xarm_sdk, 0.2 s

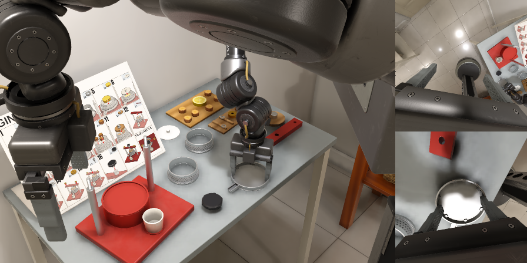R 256 -283 20, 0 0 -100, -96 29 0, 87. L 547 284 518, 0 0 -100, 0 -100 0, 110. Base. Camera 375 672 909, 2 -79 -61, -100 -1 -2
right.set_servo_cartesian([255.9, -283.0, 19.9, -180.0, -0.2, -106.6])
right.set_gripper_position(669)
left.set_servo_cartesian([546.6, 283.6, 518.0, 180.0, 0.0, 0.0])
left.set_gripper_position(850)
base.move(0.0, 0.0, 0.0)

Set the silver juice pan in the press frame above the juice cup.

right.set_servo_cartesian([255.5, -283.6, 18.1, -179.9, -0.1, -106.7])
right.set_gripper_position(715)
left.set_servo_cartesian([546.8, 283.6, 517.8, 180.0, 0.0, 0.0])
